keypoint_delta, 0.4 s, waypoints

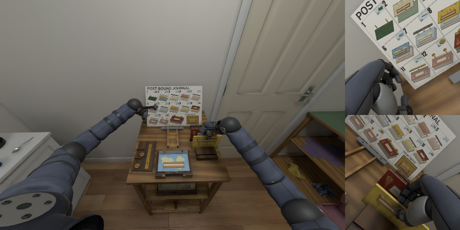R 191 506 435, 0 100 5, -17 -5 98, 11, tips 15 34 125, 21 61 125, 4 58 126, -13 58 122, -27 62 109. L -179 516 594, 0 100 5, 3 5 -100, 16, tips 17 -25 107, 17 -68 108, 6 -43 74, -10 -40 66, -21 -39 60. Base. Camera 631, 0 63 78, 100 0 0

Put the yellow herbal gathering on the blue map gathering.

R500504500498500511502501490t500504500i500492500m500495499r501492499l500492500 L500500500500500495500500504t501500500m500500500r500500500l500500501 B500500500
